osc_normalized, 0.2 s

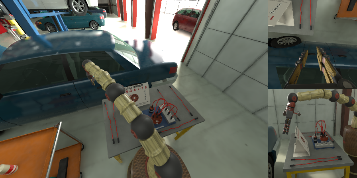R 878 326 360, 30 4 -95, -13 99 -1, 36. Base. Camera 60 171 1009, 66 -23 -72, -32 -95 1

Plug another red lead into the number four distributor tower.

[0.000, 0.000, 0.000, 0.000, 0.000, 0.000, 0.46, 0.000, 0.000, 0.000]
